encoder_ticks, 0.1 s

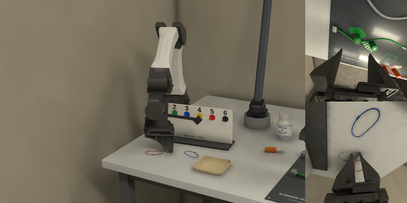R joints 10 11 117 52 95 71, 338 -222 15, 2 -8 -100, 88 48 -2, 19. L joints 1 23 78 77 89 -1, 399 292 111, 3 -2 -100, 2 100 -2, 75. Camera 1826 417 748, -86 -40 -33, -41 91 -4
2163,2173,3375,2643,3125,2860,19,2056,2313,2939,2921,3057,2041,75

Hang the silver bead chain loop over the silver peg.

2160,2173,3382,2634,3122,2855,19,2056,2313,2939,2921,3057,2041,75
